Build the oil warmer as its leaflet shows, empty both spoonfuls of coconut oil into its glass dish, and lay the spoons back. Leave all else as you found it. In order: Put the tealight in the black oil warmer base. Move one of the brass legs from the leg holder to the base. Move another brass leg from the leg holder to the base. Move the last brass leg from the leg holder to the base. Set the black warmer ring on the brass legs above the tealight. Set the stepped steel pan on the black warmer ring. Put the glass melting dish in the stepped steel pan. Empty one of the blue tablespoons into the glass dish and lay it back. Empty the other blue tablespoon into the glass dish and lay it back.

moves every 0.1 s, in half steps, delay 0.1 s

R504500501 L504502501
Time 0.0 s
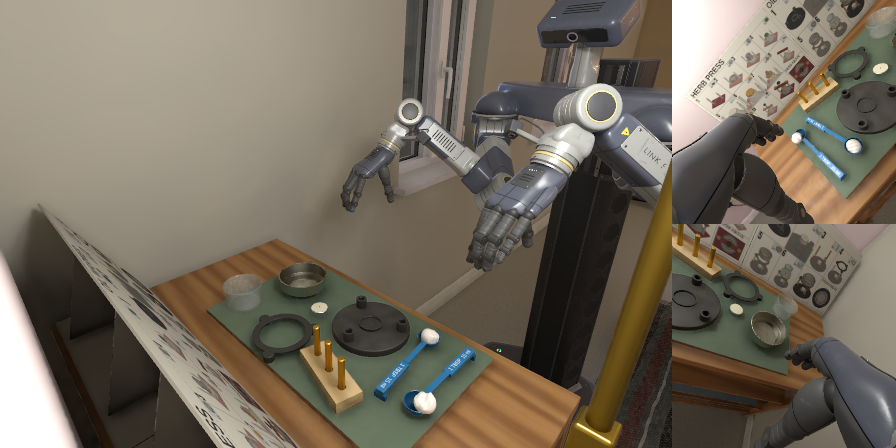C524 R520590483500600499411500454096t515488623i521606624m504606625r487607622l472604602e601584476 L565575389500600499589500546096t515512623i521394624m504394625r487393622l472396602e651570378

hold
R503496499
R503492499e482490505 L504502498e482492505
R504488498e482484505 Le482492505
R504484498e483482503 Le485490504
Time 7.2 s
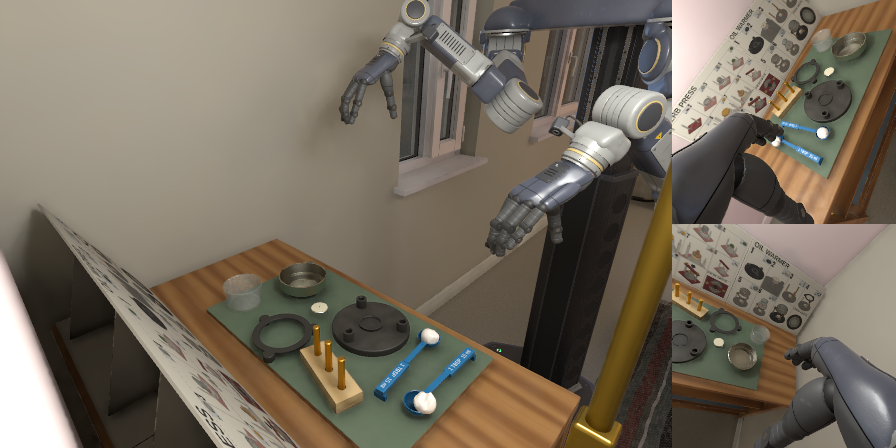C524 R520536483500600499411500454096t515488623i521606624m504606625r487607622l472604602e602531476 L578575397500600501599500517096t515512623i521394624m504394625r487393622l472396602e665573415

Re471510512
Re452536528
R503500499e438552543
Re436552549
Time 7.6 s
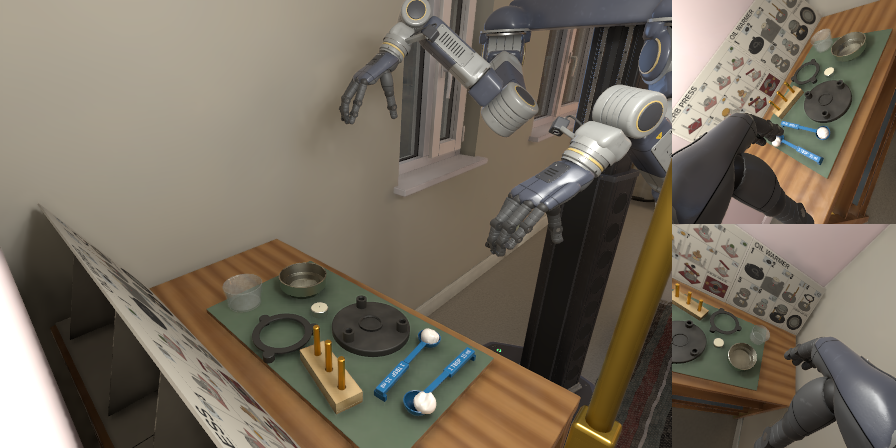C524 R520536483500600499411500455096t515488623i521606624m504606625r487607622l472604602e599535478 L578575397500600500599500517096t515512623i521394624m504394625r487393622l472396602e665573415

Re437546552
Re439542556
Re441536557
Re445530557
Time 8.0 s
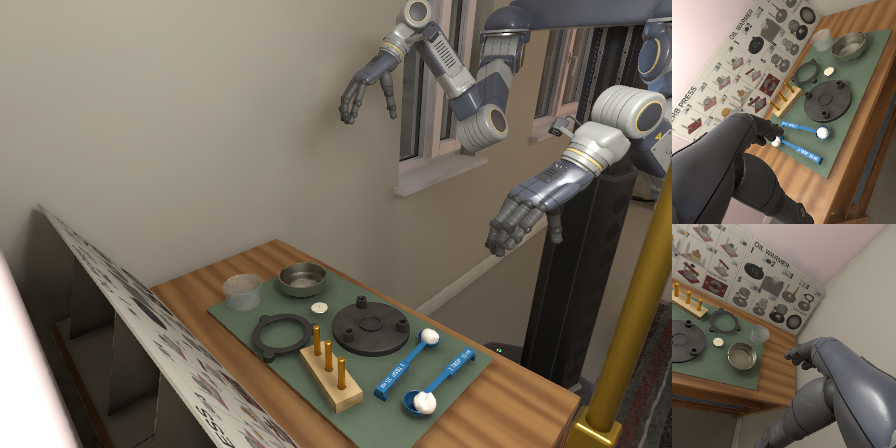C524 R520536483500600500411500454096t515488623i521606624m504606625r487607622l472604602e589546488 L578575397500600500599500517096t515512623i521394624m504394625r487393622l472396602e665573415

Re447524558
Re448520559
Re453516556
hold
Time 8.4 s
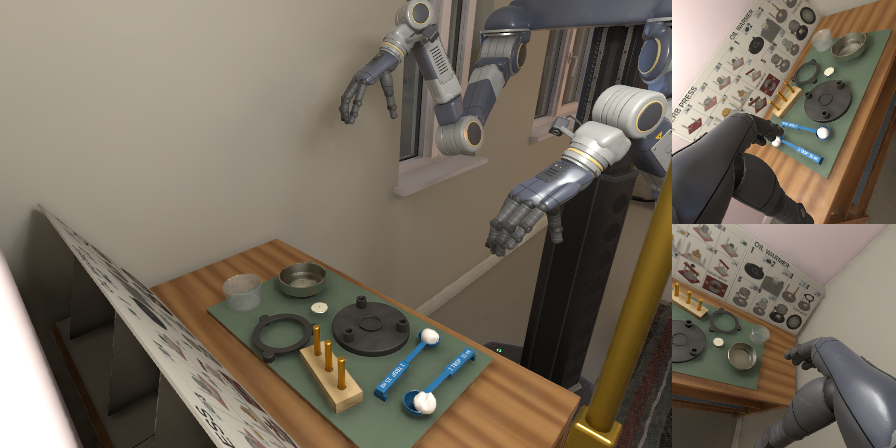C524 R520536483500600500411500455096t515488623i521606624m504606625r487607622l472604602e579552499 L578575397500600500599500517096t515512623i521394624m504394625r487393622l472396602e665573415

R506500499
hold
hold
hold
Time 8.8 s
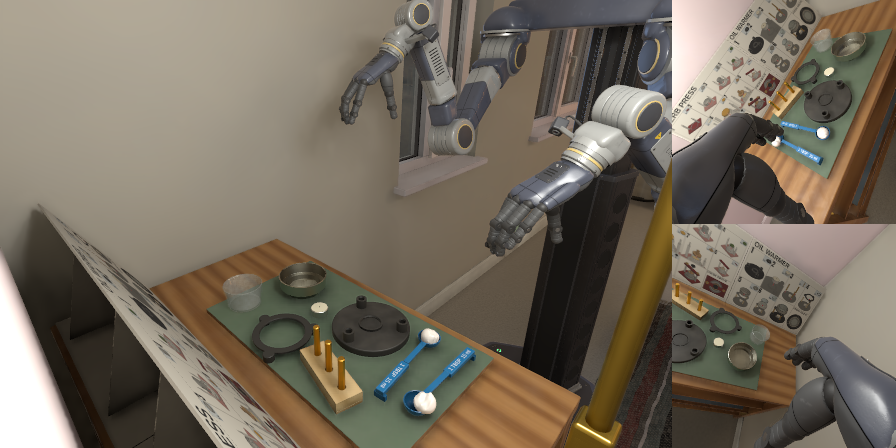C524 R520536483500600499411500455096t515488623i521606624m504606625r487607622l472604602e577553503 L578575397500600500599500517096t515512623i521394624m504394625r487393622l472396602e665573415

B502499502
B509495508
B519489516
B530483525
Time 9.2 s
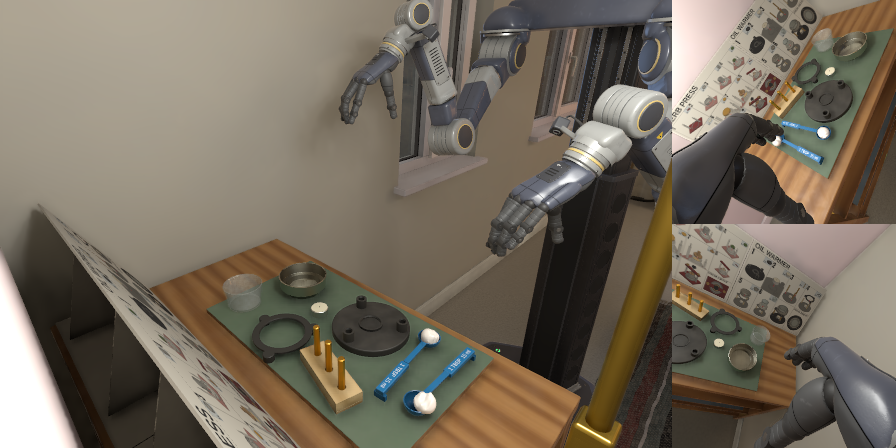C524 R520536482500600499411500454096t515488623i521606624m504606625r487607622l472604602e575553502 L578575397500600500598500518096t515512623i521394624m504394625r487393622l472396602e664573415

B538479532
B545476538
B549475540
B549475542
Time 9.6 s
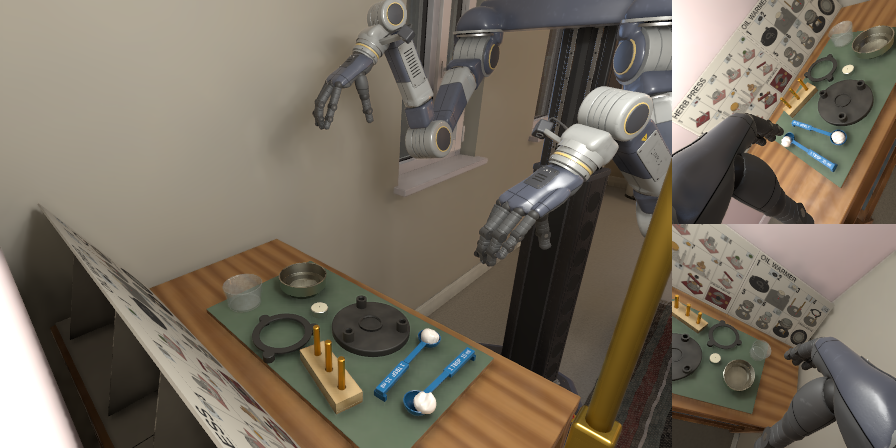C524 R503537469501600499416500446096t515488623i521606624m504606625r487607622l472604602e558553495 L569575390500600500596500527096t515512623i521394624m504394625r487393622l472396602e654573416

B547475542
B544476538
B539479532
B531483526
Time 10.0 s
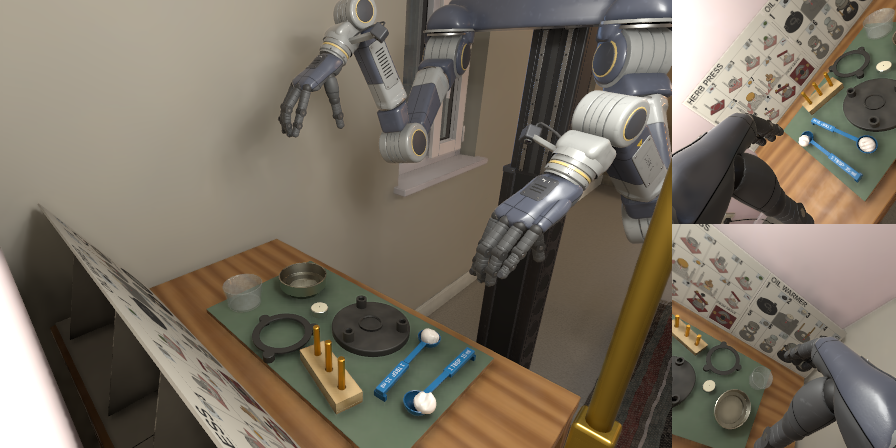C524 R487536449500600500424500436096t515488623i521606624m504606625r487607622l472604602e536553482 L563575378499600501592500539096t515512623i521394624m504394625r487393622l472396602e641572414

B520488518
B509495509
hold
hold
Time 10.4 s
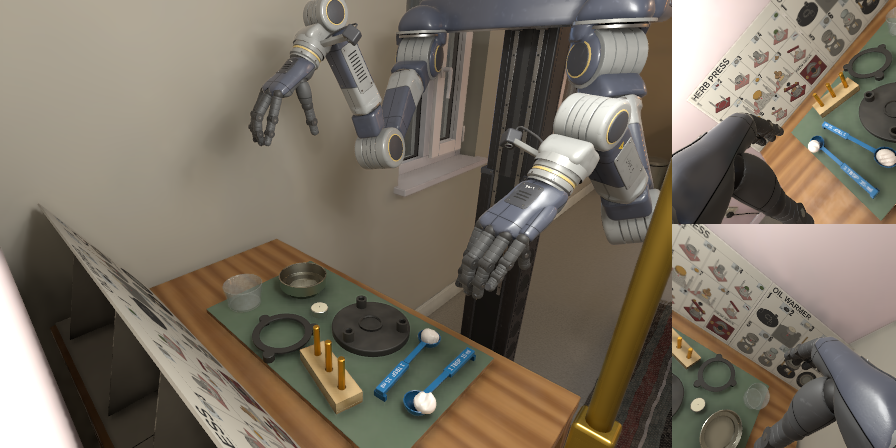C524 R478537439501600500427500431096t515488623i521606624m504606625r487607622l472604602e526553475 L558575373500600501590500544096t515512623i521394624m504394625r487393622l472396602e635572414

hold
hold
hold
hold
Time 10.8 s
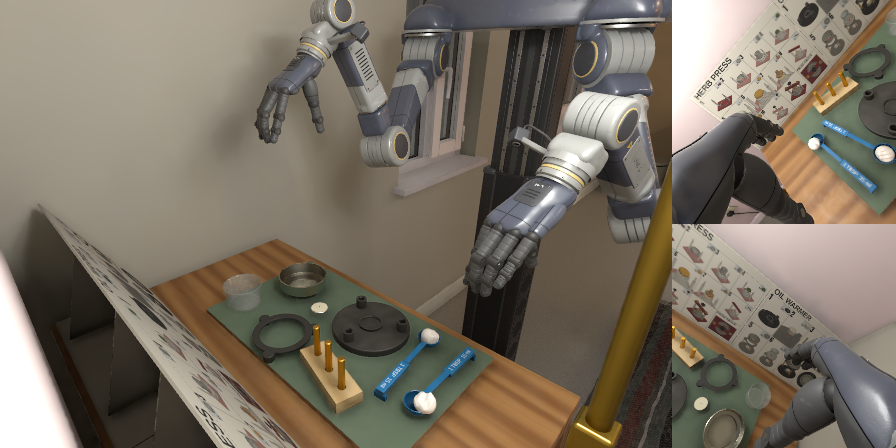C524 R480536439500600500427500431096t515488623i521606624m504606625r487607622l472604602e527553475 L560575374499600501590500544096t515512623i521394624m504394625r487393622l472396602e635572414

hold
hold
hold
hold
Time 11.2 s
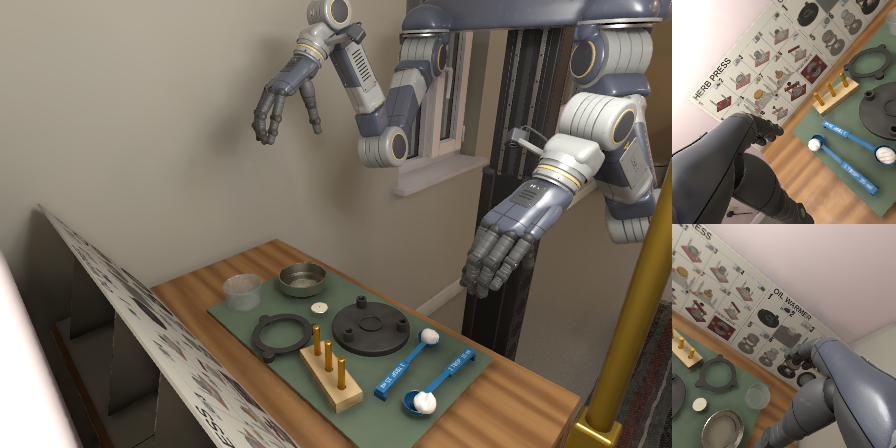C524 R479536439500600500427500431096t515488623i521606624m504606625r487607622l472604602e527553475 L559575373500600501590500544096t515512623i521394624m504394625r487393622l472396602e635572414

B504495500
B512486500
B519478500
B519477500
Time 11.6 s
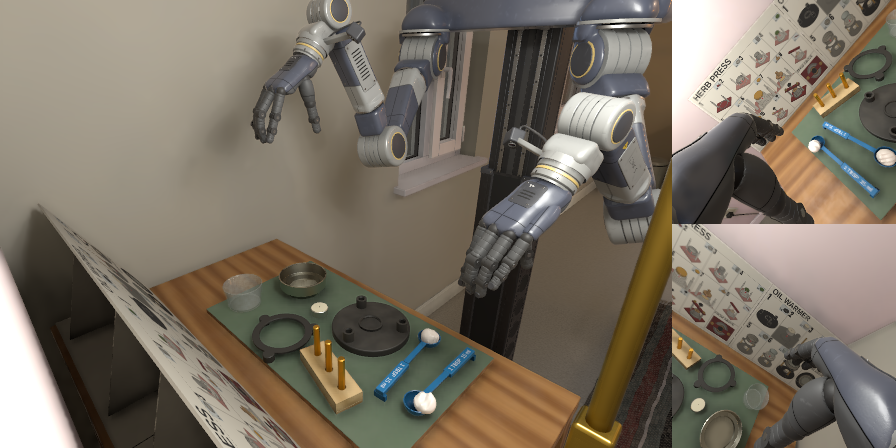C524 R478536439500600500427500431096t515488623i521606624m504606625r487607622l472604602e523553476 L557575374499600501590501544096t515512623i521394624m504394625r487393622l472396602e632572414

B513485500
hold
hold
hold
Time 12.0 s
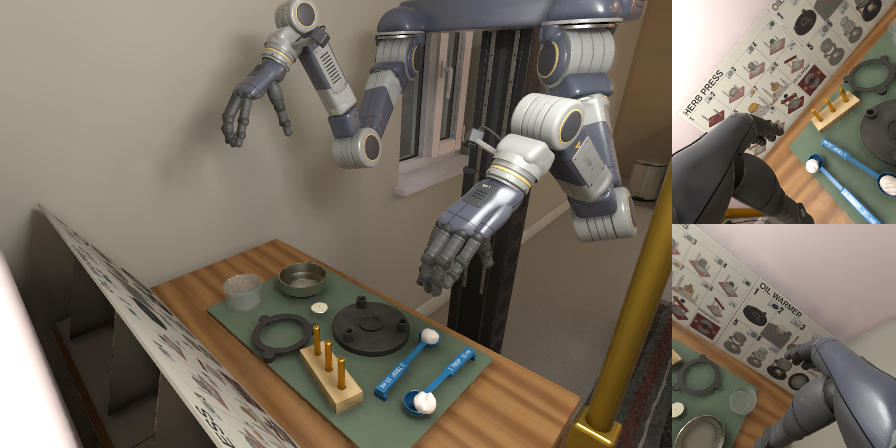C524 R464538441502600499427501431096t515488623i521606624m504606625r487607622l472604602e514553477 L544576375501600500590499544096t515512623i521394624m504394625r487393622l472396602e623572415

hold
hold
hold
hold
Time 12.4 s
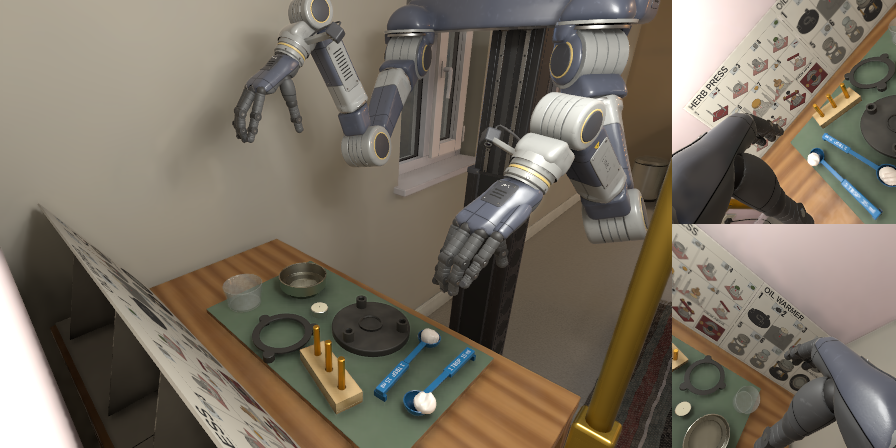C524 R469536440500600500427500431096t515488623i521606624m504606625r487607622l472604602e515553476 L549575374499600501590500544096t515512623i521394624m504394625r487393622l472396602e624572415

hold
hold
R507496502
Lm500502500
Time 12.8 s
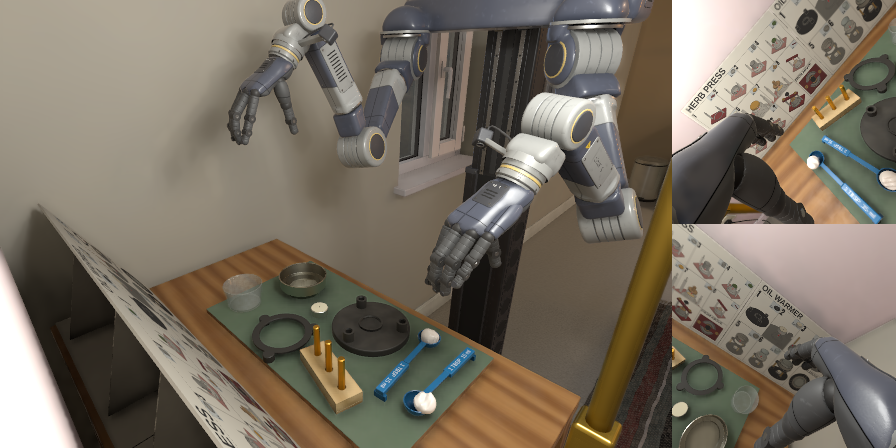C524 R467536441500600500427500431096t515488623i521606624m504606625r487607622l472604602e515553476 L547575375500600500590500544096t515512623i521394624m504394625r487393622l472396602e624572415

Li498500500m500519499r500511501l500502501
Li496500500m500544485r500542494l502524507
Li495500500m501555462r502563467l506554496
Lm502540457r503550448l507560468
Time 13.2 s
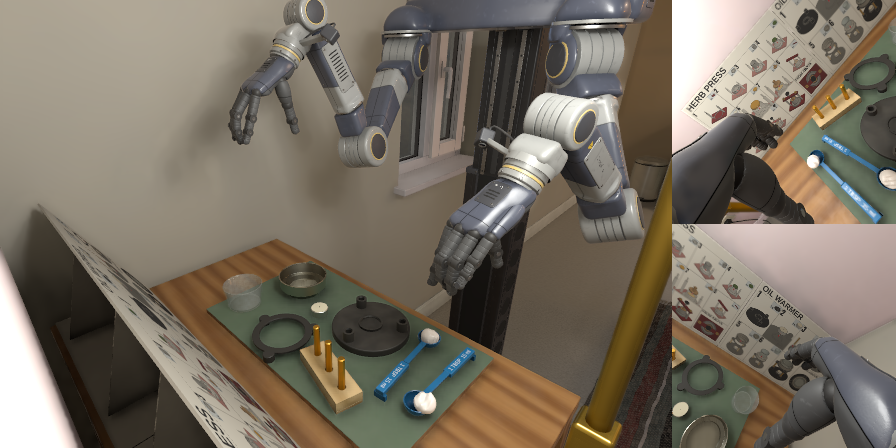C524 R468536440500600500427500431096t515488623i521606624m504606625r487607622l472604602e515553476 L547575375500600501590500544091t515512623i519394624m504417622r487411622l472403606e624572415

Li498500500m502517470l505537455
Ll501510465
Lm500501494l500500486
R500500503 Lm500500495r500499495l500499494
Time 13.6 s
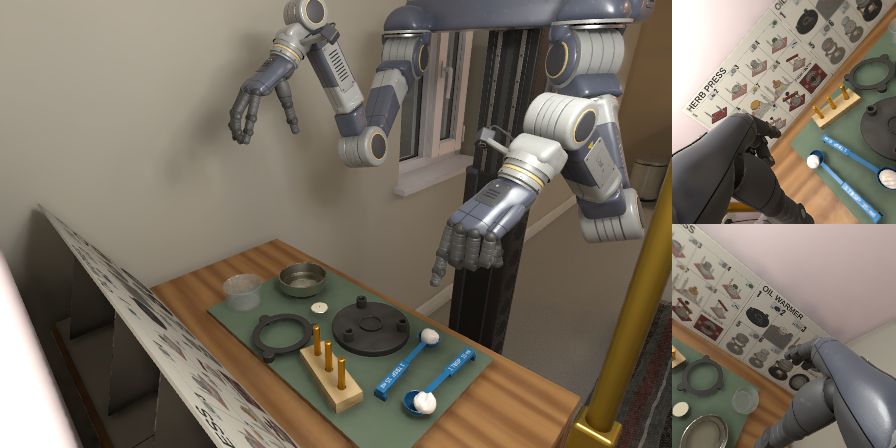C524 R468536440500600500427500431096t515488623i521606624m504606625r487607622l472604602e515553476 L547575375500600501590500544071t515512623i515395624m506457579r490461571l479462566e624572415

L495498507
L488496513500502500500t500499500i500501500
L475506526t500491502i500509502
L459526542500504500500t500487501i500512501
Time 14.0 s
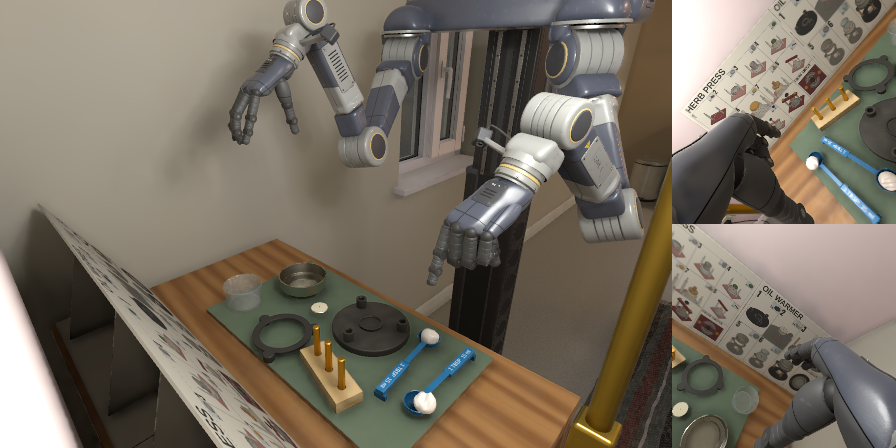C524 R468536440500600500427500431096t515488623i521606624m504606625r487607622l472604602e515553476 L546575376500600501590500544071t515512623i515395624m506457574r490460566l479461560e623572414

L446540554500506500500t500485501i500515501
L438546557500506500500t500489500i500512500
L438548560498506501500t500489500i500511500
L438550560498506501500t500495500i500505500
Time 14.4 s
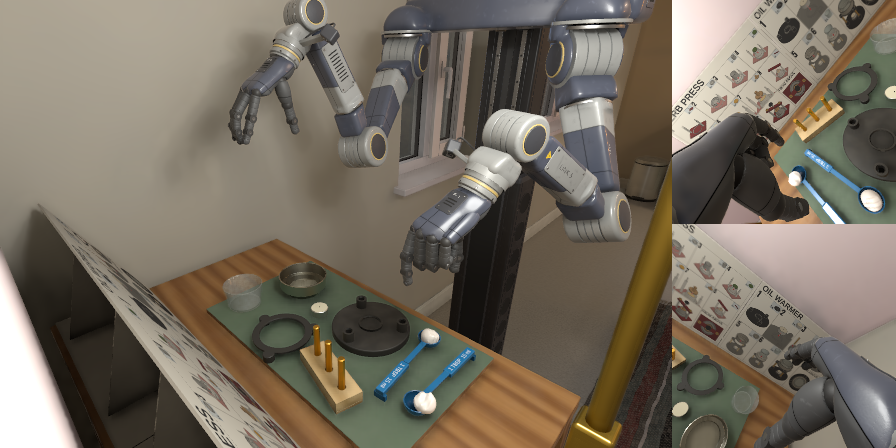C524 R468536441500600500427500431096t515488623i521606624m504606625r487607622l472604602e515553476 L535583386500600501592500540046t515496625i515412625m506457574r490460566l479461560e619574419

L438548560500506500500t501483499i501516499m500500497r500500497l500500498e481504505
L438548560500506500500t500499500i500502500m500499500r499500500l501500500e479500500
L438548560498506501500t500488499i500512499m500500499r500500499l500500499e474498501
L438550560498506501500t499505500i499494500m500500502r500500501l500500501
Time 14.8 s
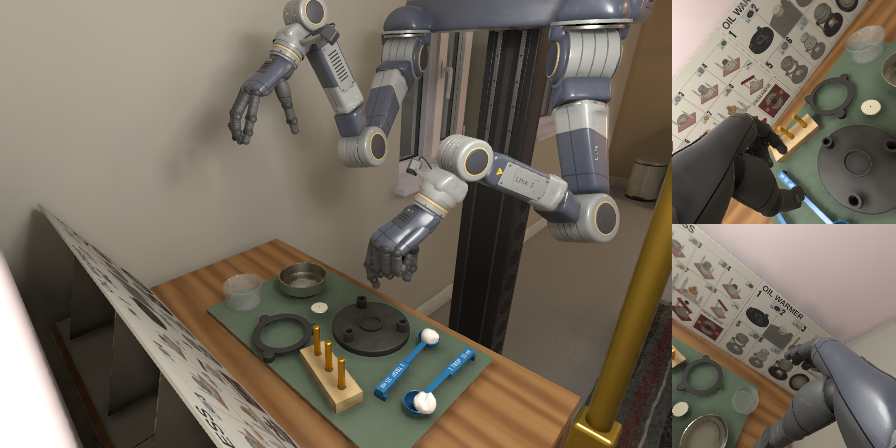C524 R468536441500600500427500431096t515488623i521606624m504606625r487607622l472604602e515553476 L521594398500600501593500536027t516483624i516425625m506456573r490460565l479461559e615575421

L438548560500506500500
L438548557501506502500r500500501
L438548557500506503500i500497500
L440548559498506501500
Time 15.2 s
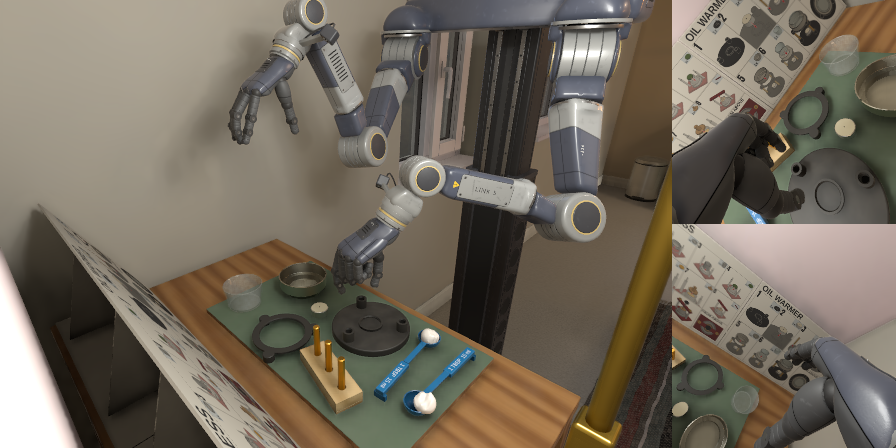C524 R468536441500600500427500431096t515488623i521606624m504606625r487607622l472604602e515553476 L507605411501600501595499531034t515487624i515420625m506457574r490460566l478461560e607574421

L441546557498506501500
L444542552500506503500
L455534543501504502500
L470524530501504502500
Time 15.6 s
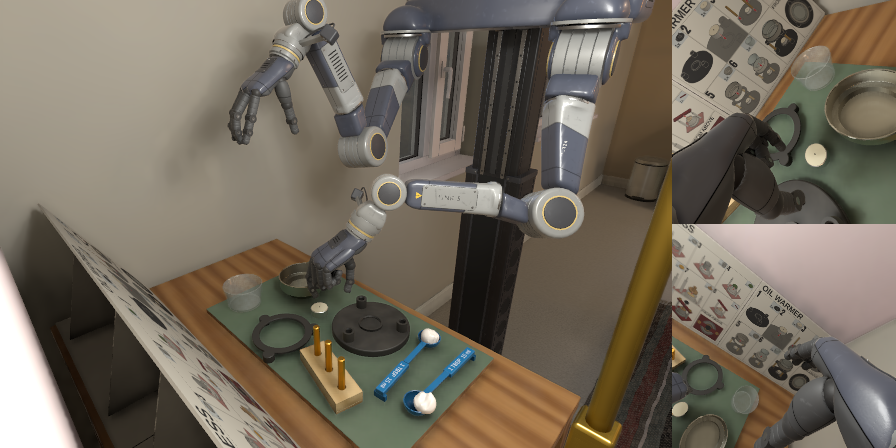C524 R467537441500600500427500431096t515488623i521606624m504606625r487607622l472604602e515553476 L494616423500600500596500527035t515488624i515419625m506456574r490460566l478461560e597572420

L484512516
L497504505
hold
hold
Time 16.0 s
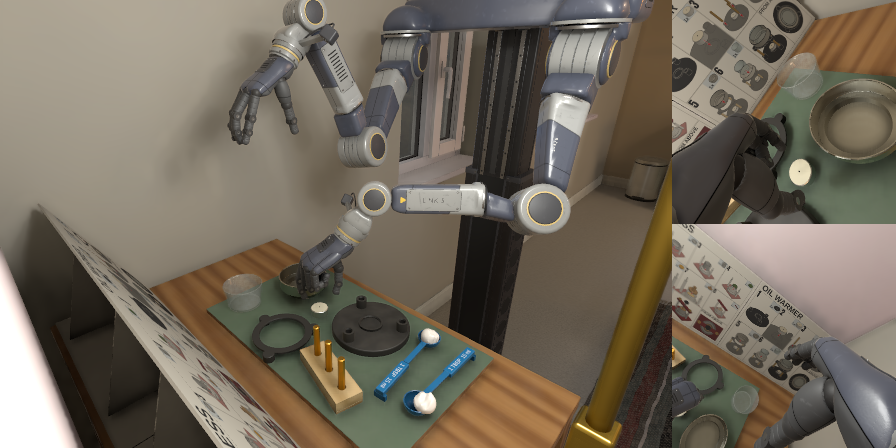C524 R467537441500600500427500431096t515488623i521606624m504606625r487607622l472604602e515553476 L489619427500600500597500525035t515488624i515419625m506456574r490460566l478461560e593571421

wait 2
L501498502
L498496501
L497496503
hold
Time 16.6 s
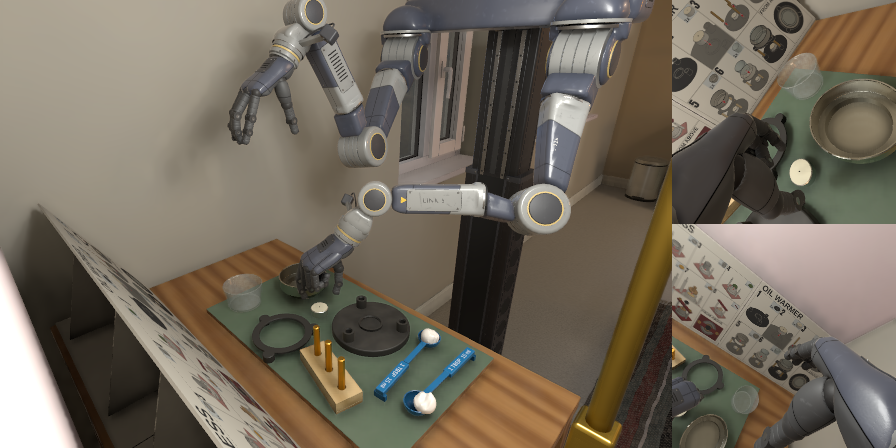C524 R467536441500600500427500431096t515488623i521606624m504606625r487607622l472604602e515553476 L489619427499600500597500525035t515488624i515419625m506456574r490460566l478461560e593571421

hold
L503500500t500498500i500501500
L503508500t500496500i500503500e496496493
L503518500t501492500i501508500m500500498r500500498l501500498
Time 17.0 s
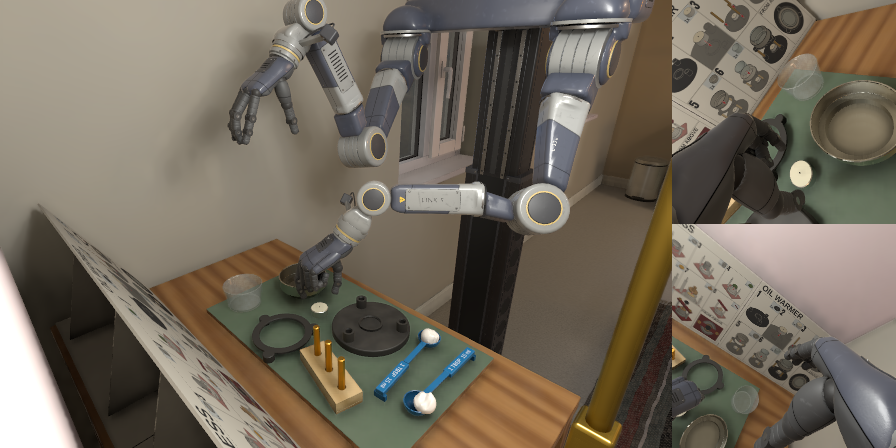C524 R467537441500600500427500431096t515488623i521606624m504606625r487607622l472604602e515553476 L489619427500600500597500525034t515487624i515419625m506456574r490460566l478461560e592571421

L502528499t500498500i500502500m500500499r499500500l501500500
L501532502t500501500m500500501r500500501
L501530502m500500501r500500501l500500501
L501522502t500496500i500504500
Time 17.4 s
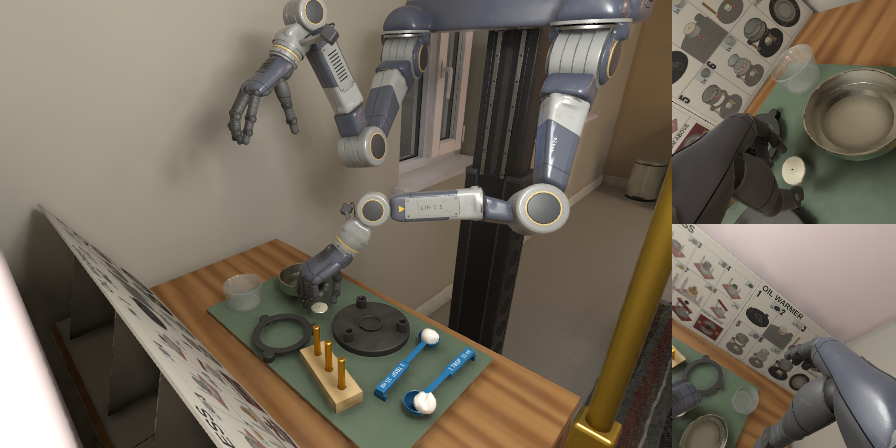C524 R467537441500600500427500431096t515488623i521606624m504606625r487607622l472604602e515553476 L489625427500600500597500525029t515484624i515423625m506457574r490460566l479461559e592571421

L501512502t500496500
Lt500494500i500505500m500500499r500500499l500500499
L501500502t500497500m499500500r500499500l501500500
Lt500496500i500504500m500500501r500500501l501500500
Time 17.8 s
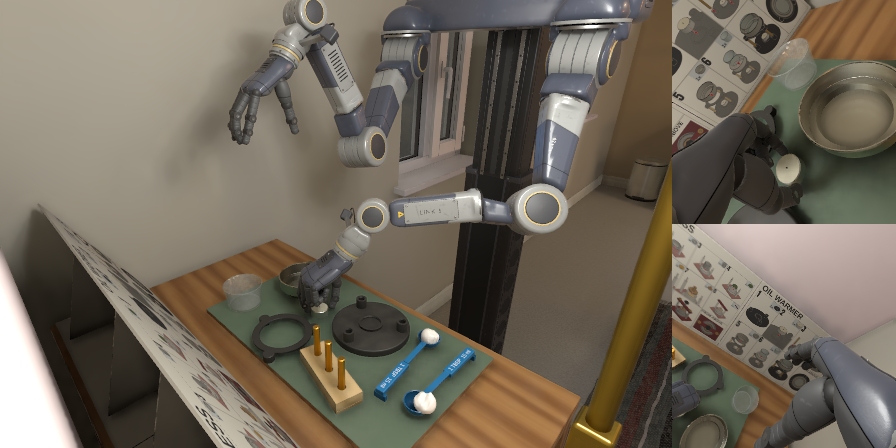C524 R467536441500600500427500431096t515488623i521606624m504606625r487607622l472604602e515553476 L489628427500600500597500525022t515479625i515427625m506457574r490460566l479461559e592571421

Lt500496500i500504500m500500501
Lt500500499i499500500
Lt500496499i500504499m500500499r500500499
Lt501491498i501508498m500500497r500500497l500500498
L503496500t501488498i502511498
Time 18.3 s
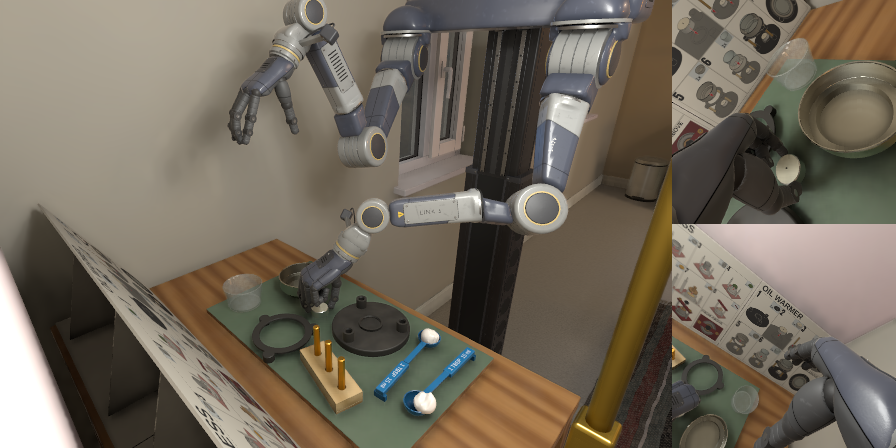C524 R467536441500600500427500431096t515488623i521606624m504606625r487607622l472604602e515553476 L489628427500600500597500525020t515478624i515429625m506457574r490460566l479461559e592571421

L503484500m500500497r500500497l500500497
L507470499i501511498m500500497r500500497
L528458487500496500500m500500497r500500497l501499498
L552458475500494500500m500500497r500500497l501499498
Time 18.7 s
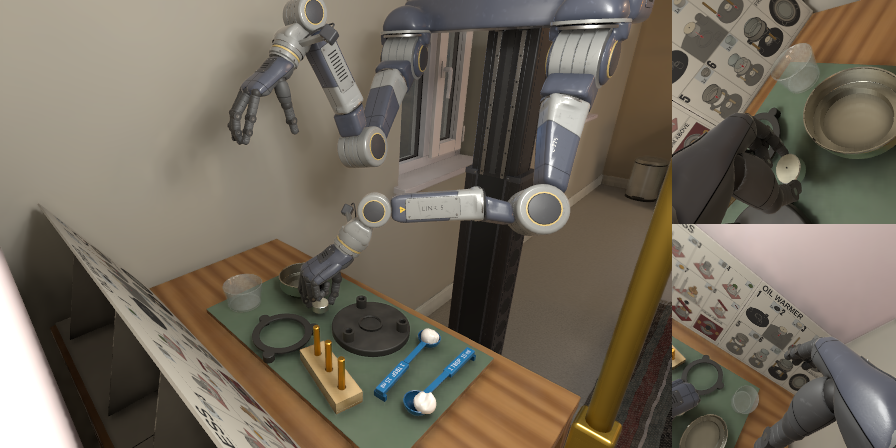C524 R467537441500600500427500431096t515488623i521606624m504606625r487607622l472604602e515553476 L490624427499600500597501525019t515477624i516429625m506457570r490460562l479461556e593571421

L574470464500492500500m500500497r500500497l500499498
L587484458500492500500
L589492457500492500500m500500497r500499497l500500498e574526542
L578496463500492500500
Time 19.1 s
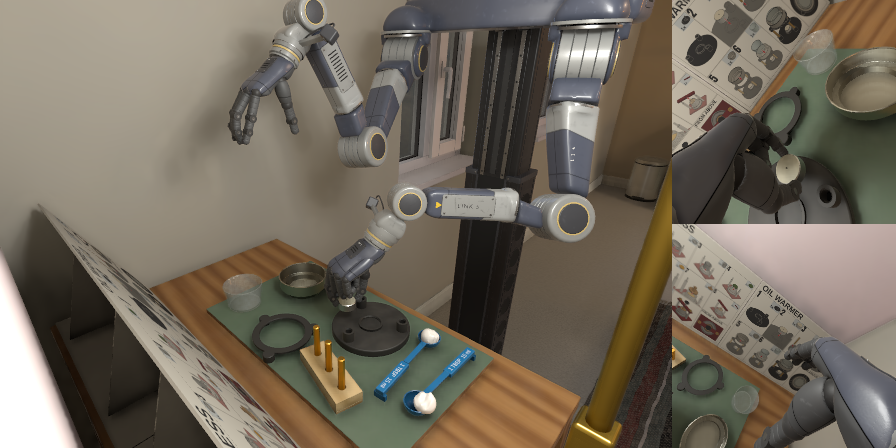C524 R468536441500600500427500431096t515488623i521606624m504606625r487607622l472604602e515553476 L506618418499600501595501531019t515477624i515430625m506457566r490460559l479459554e607577426

L552508475499494498500m500499497l500499498
L527518488
L512514495r499499499l500499499
L504506499
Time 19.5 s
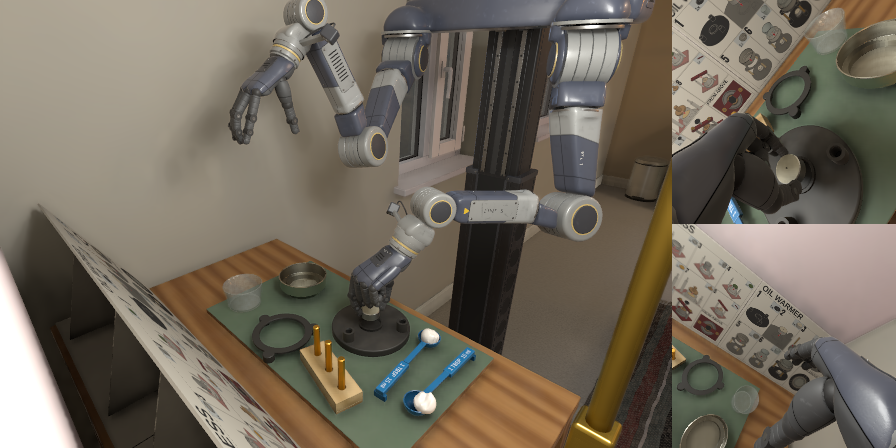C524 R468536441500600500427500431096t515488623i521606624m504606625r487607622l472604602e515553476 L516620414499600500594501534019t515477624i515430625m506456563r490459557l478459552e617580435

hold
Lr500498499
L501500502
L501506502498500501500
L501512502497500503500
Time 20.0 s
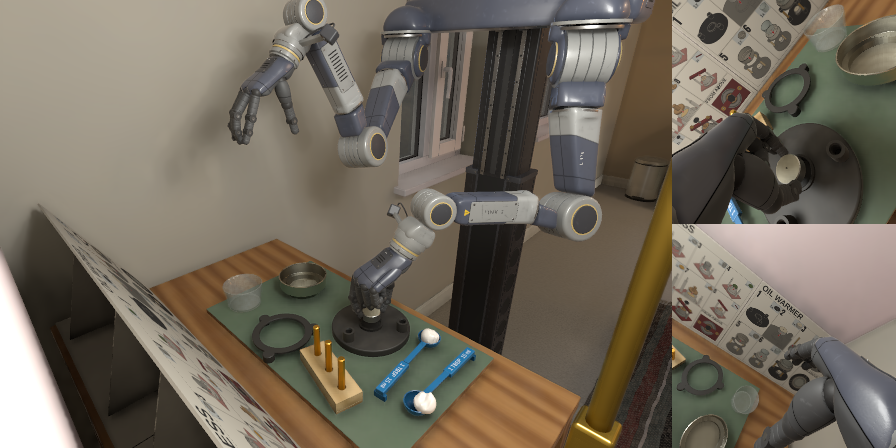C524 R468536441500600500427500431096t515488623i521606624m504606625r487607622l472604602e515553476 L516621413499600500594501534019t515477624i515430625m506456563r490457556l478458551e617580436

L503516503
L503516503498500501500t500492499i501508499
L501510502t500497500i500503500
Lt500501500i500499500
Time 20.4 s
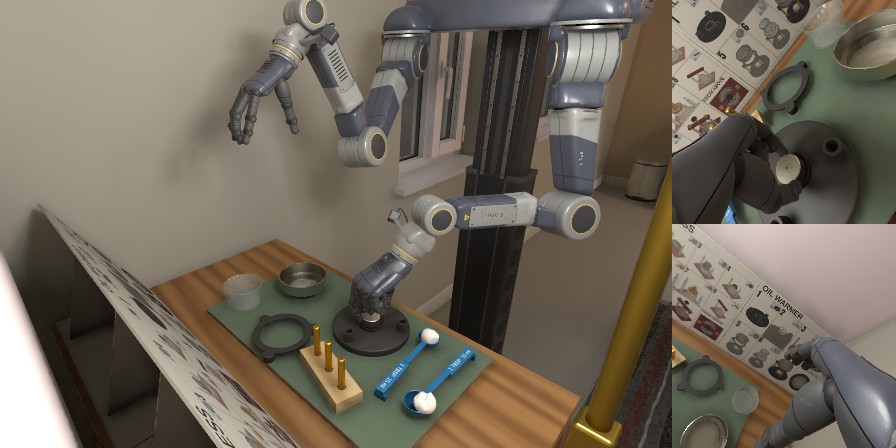C524 R467536441500600500427500431096t515488623i521606624m504606625r487607622l472604602e515553476 L516624413498600499594502534019t515477624i515429625m506456563r490457556l478458551e618581438

Lt500502500i500498500
L501500502t500503500i500497500
Lt500504500i500496500
Lt500505500i500495500m500501505r500502504l501502502
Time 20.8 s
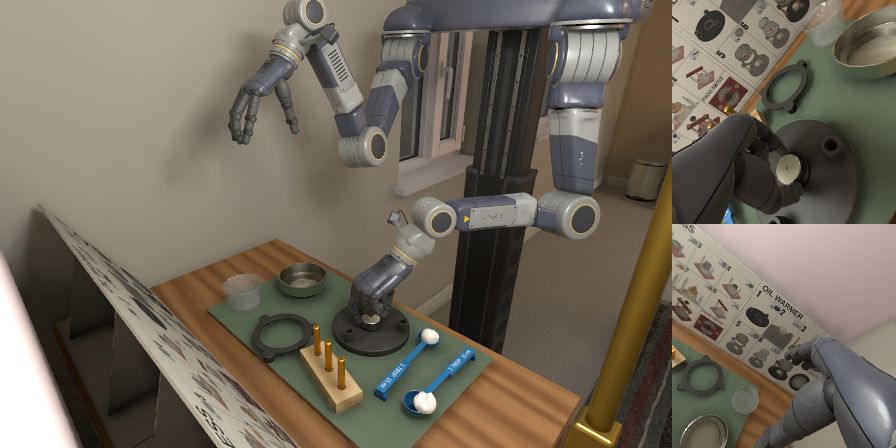C524 R467536441500600500427500431096t515488623i521606624m504606625r487607622l472604602e515553476 L515625413498600498594502534023t515479624i515427626m506456563r490457556l478458551e618581438

Lt500504500m500500506r500501503l501503503
Lm500500506r500502507l500502505
R501496502 L501496502m500500506r500500504
R501484502e516482476 L501484502m500501505r500500504l500500503
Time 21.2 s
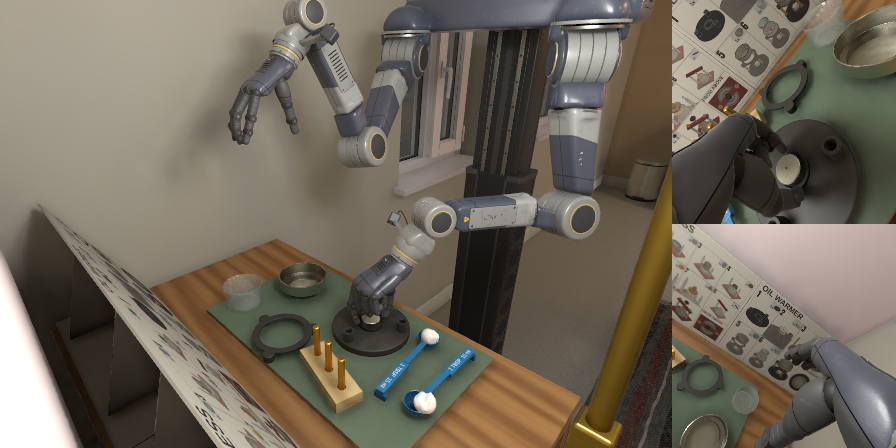C524 R468536441500600500427500431096t515488623i521606624m504606625r487607622l472604602e515553476 L516625413498600498594502534030t515484625i515422626m506456569r490459560l479461555e618581438

R501478504500498500500e530472461 L499468498r500500502
R506508510498490501500e528498487 L487452488500498500500r500500502l501500502
R508548522498480501500e521536522 L472442473500496500500t500495500i500505500r500501502l501500502
R504576530498474501500e520560543 L454444458502494499500r500501502
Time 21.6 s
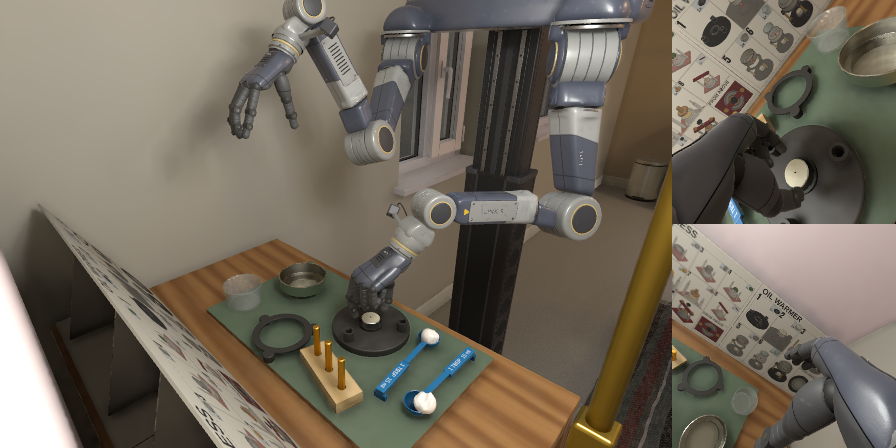C524 R468535441500600499430499429096t515488623i521606624m504606625r487607622l472604602e519550472 L514619412498600499594502535030t515484625i515422626m506457574r490459564l478461558e616580434

R504586533497472503500e524566553 L439454447502494499500t500495500i500505500l500500501
R506590532497470503500e529564559 L431458440502492499500t500495500i500506500
R506590532497470503500e529558562 L434458440502492499500t500496500
R507584530497472503500e527550561 L440460444500492500500t500499500i500502500
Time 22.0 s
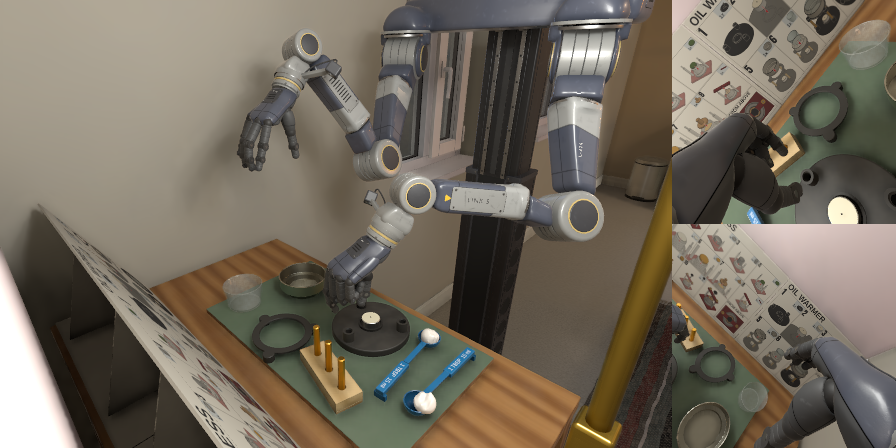C524 R469553447499600497446497416096t515488623i521606624m504606625r487607622l472604602e525564483 L502608401499600499592501540021t515479625i515428626m506457574r490460566l479461559e604572416

R509574529497476503500e527540553 L446468451500494500500t500494499i500506499m500499499r500500499l500500499
R507556520498482501500 L465490467t500498500i500501500m500499501r500499500l501500500
R505538512498488501500 L483512483500498500500t500496499i500505499m500499500r500500499
R504518507 L495514494t500501500i500498500m500500501r500500501l500500501
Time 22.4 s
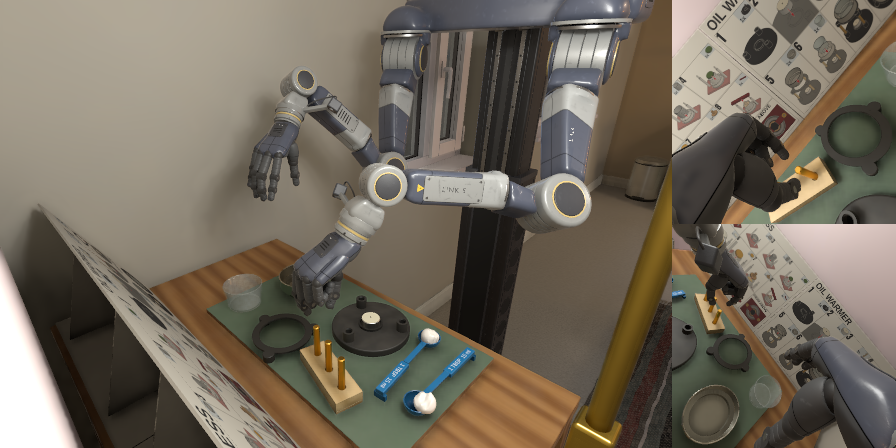C524 R470570453498600495462495408096t515488623i521606624m504606625r487607622l472604602e530573495 L490602390500600500590500543014t515474624i515433625m506456573r490460566l479461559e592563408

L502504499
hold
hold
hold
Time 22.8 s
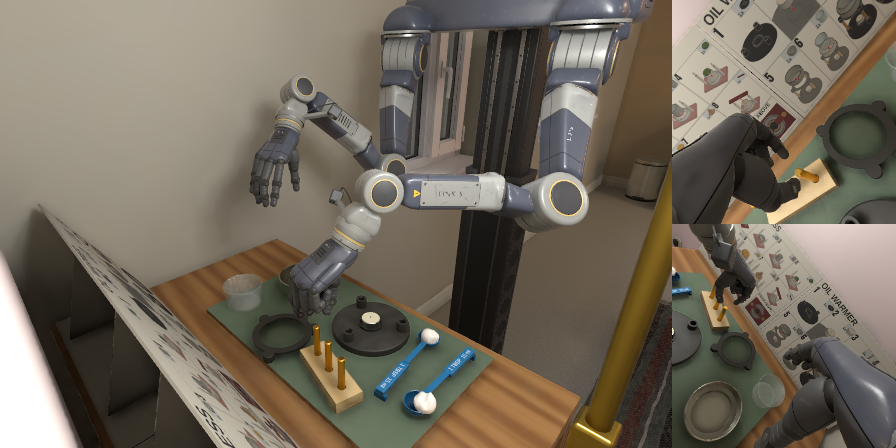C524 R470572454498600495464494407096t515488623i521606624m504606625r487607622l472604602e531574497 L489604389500600500590500544015t515474624i516432625m506456574r490460566l478461560e591563408

hold
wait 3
L501508502t500499500
L501520502t500495499i500505499m500500499r500500498l501500499
L501530502t500497500i500502500m499500500r500500499
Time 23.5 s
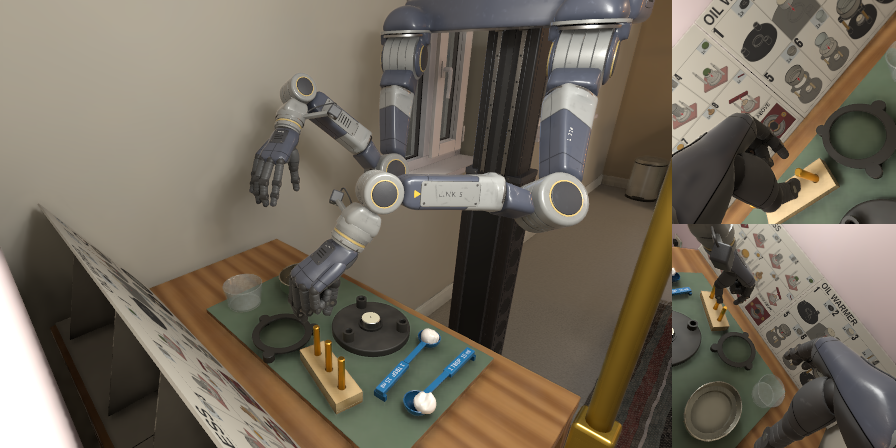C524 R470572454498600495464494407096t515488623i521606624m504606625r487607622l472604602e531574497 L489605389500600500590500544015t515474624i516432625m506456574r490460566l478461560e591563408

L501532502m499500500
L501528502t500495499i500504499m500500499r500500499l500500499
L503522503t500497500i500504500m500500501r500500501l500500501
L504514502l500500501
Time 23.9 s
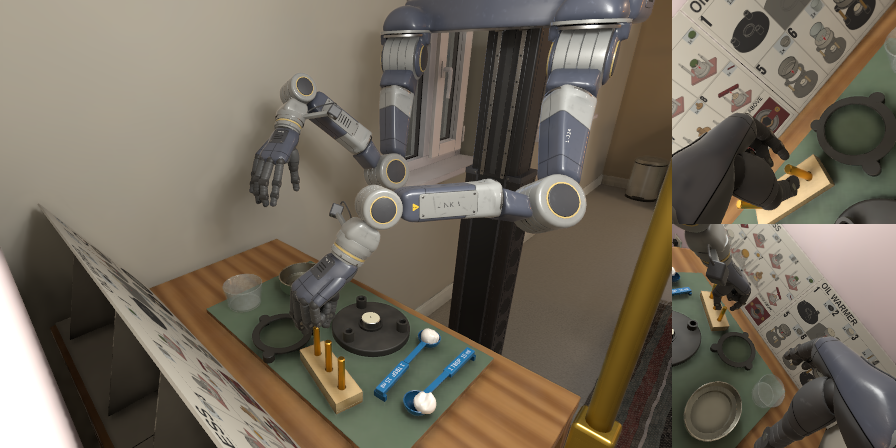C524 R470572454498600495464494407096t515488623i521606624m504606625r487607622l472604602e531574497 L489612389500600500590500544010t515470624i516434625m506456574r490460565l479461559e591564410

Lt500499501i500502501m500500501
Lt500498501i500503501
Lt500497500i500504500
Lt500496500i501506500
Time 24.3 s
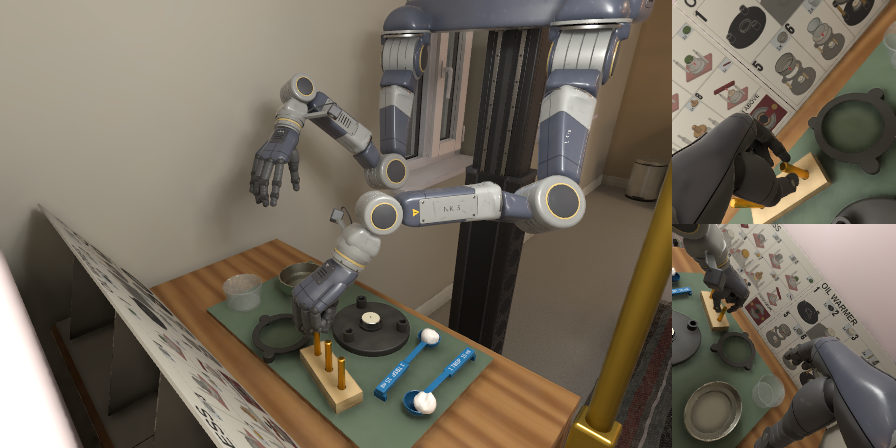C524 R470572454498600495464494407096t515488623i521606624m504606625r487607622l472604602e531574497 L489614389500600500590500544005t515468624i516438626m506457574r490460566l479461560e591564411

Lt500495500i501506500
Lt500499499i500502499
Lt500495498i500506497m500500499r500500499l500500499
L501498502t501491497i501510496m500500497r500500497l500500497
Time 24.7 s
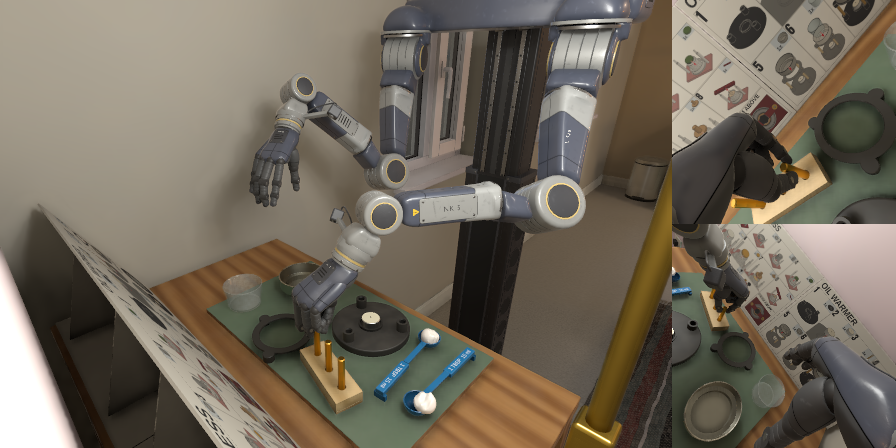C524 R470572454498600495464494407096t515488623i521606624m504606625r487607622l472604602e531574497 L489614389500600500590500544001t515466625i516442626m506457574r490460566l479461560e591564411

L501482502t501488496i502510496l501500497
L504464505m500500497r500500497
R503498503 L518456527500502503500m500500497r500500497l501499497
L532460557500504500500i501510497m500500497r500500497
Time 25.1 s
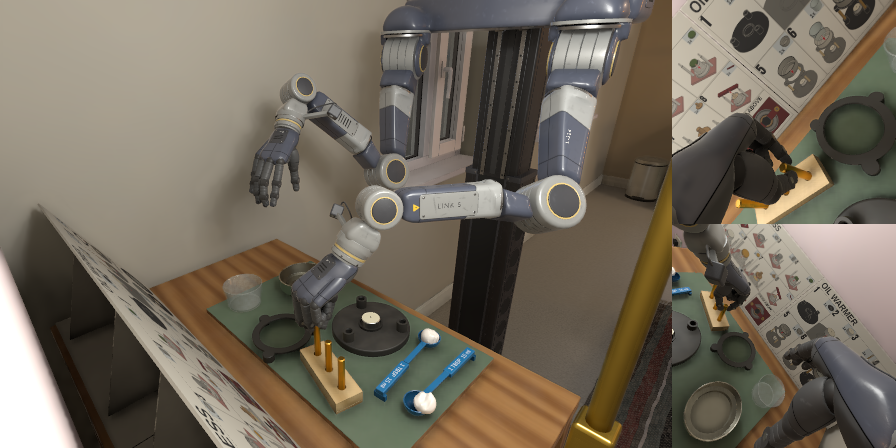C524 R470572454498600495464494407096t515488623i521606624m504606625r487607622l472604602e531574497 L490610390500600500590500544000t515464624i516443625m506456571r490460563l479461557e591564410

L544472580500506500500m500500497r500500497l500500498e534524519
L550480591500506500500m500500497r500500497l500500498
L554486596502506499500
L554488596500508497500i502511496m500500497r500499498l500499498
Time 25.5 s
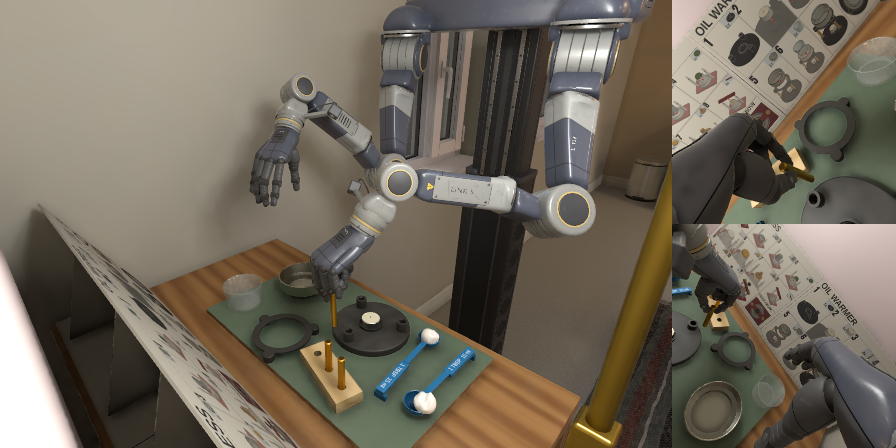C524 R470572454498600495464494407096t515488623i521606624m504606625r487607622l472604602e531574497 L498604405499600500591501541000t515464624i516442625m506456568r491460559l479461554e599570415

L553488594500508497500
L548490585502506499500m500500497r499499498
L533504558500504500500
L519516531m500499498r499499499l500499499
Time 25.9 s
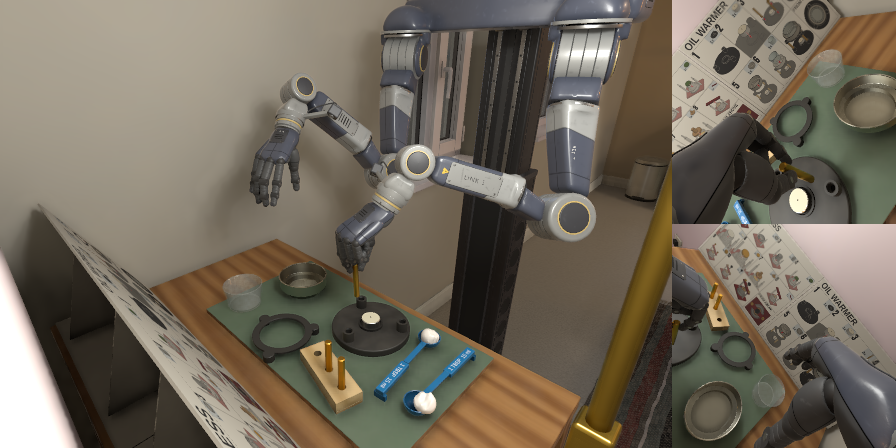C524 R470572454498600495464494407096t515488623i521606624m504606625r487607622l472604602e531574497 L509601425500600500593500536000t515464624i516443625m506456565r490459557l479460552e607576425

L509514514
hold
Lt502490497r500498499
hold
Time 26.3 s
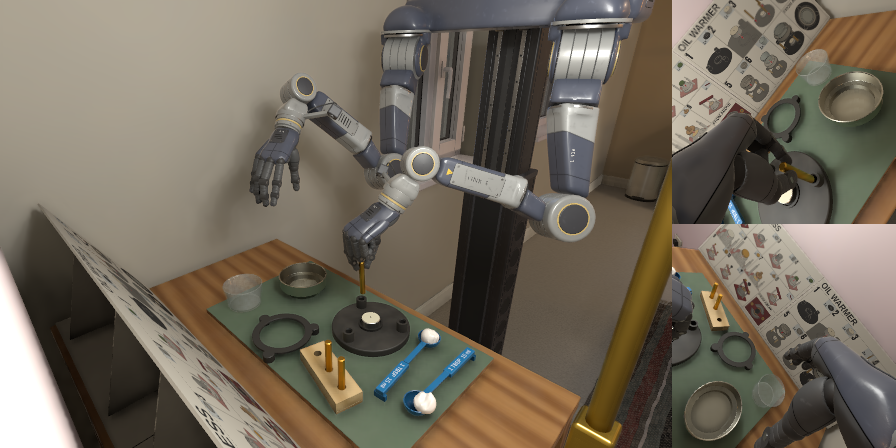C524 R470572454498600495464494407096t515488623i521606624m504606625r487607622l472604602e531574497 L511604429500600500594500535000t515464624i516443625m506455563r490458556l478459551e610578429

L503500500
L502508499501500502500
L500518497501500504500e511502504
L499522498
